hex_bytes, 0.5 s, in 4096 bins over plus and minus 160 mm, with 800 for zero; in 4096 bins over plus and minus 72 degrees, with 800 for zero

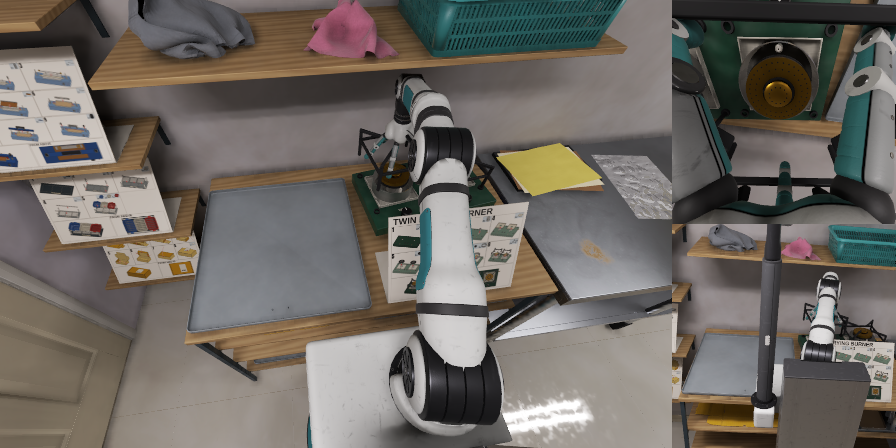R 210 677 795, 0 100 0, -81 0 59, 158, tips 0 -110 129, 107 -36 134, 60 80 143, -55 79 145, -97 -32 142. Base. Camera 896, 0 81 59, 100 0 0

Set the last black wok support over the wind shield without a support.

79979ABFA7FC7F47F10008008008008018117FE7F180D8017FE7EF805800800800800800800
